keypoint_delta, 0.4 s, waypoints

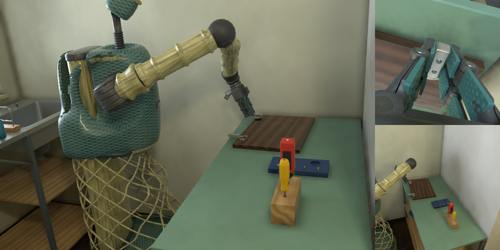R 268 644 1996, 37 91 -18, 42 1 91, 17. Base. Camera 702, -3 32 95, 100 9 0

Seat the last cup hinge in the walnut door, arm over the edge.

R501509503508499514494499485 B500500500
